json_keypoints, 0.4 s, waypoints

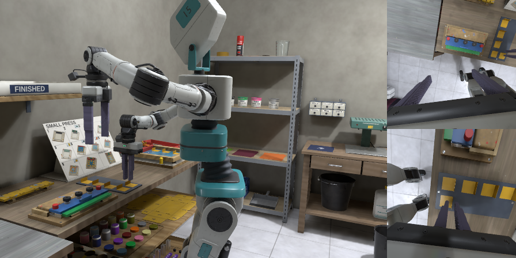R 385 -49 823, 0 0 -100, 94 -34 0, 18. L 380 330 1079, 0 0 -100, 0 -100 0, 128. Base. Camera -7 1341 1275, 7 -99 -15, -100 -7 3
{"right": {"points": [384.7, -48.6, 942.6, 367.1, -42.7, 822.5, 402.8, -55.5, 822.6]}, "left": {"points": [379.7, 329.7, 1199.3, 379.7, 255.8, 1079.2, 379.7, 403.8, 1079.3]}, "base": [0.0, 0.0, 0.000]}

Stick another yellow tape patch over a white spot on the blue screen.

{"right": {"points": [384.4, -50.4, 923.3, 366.1, -43.4, 803.4, 401.8, -56.2, 803.3]}, "left": {"points": [379.6, 330.0, 1199.2, 379.7, 256.0, 1079.2, 379.7, 404.0, 1079.2]}}
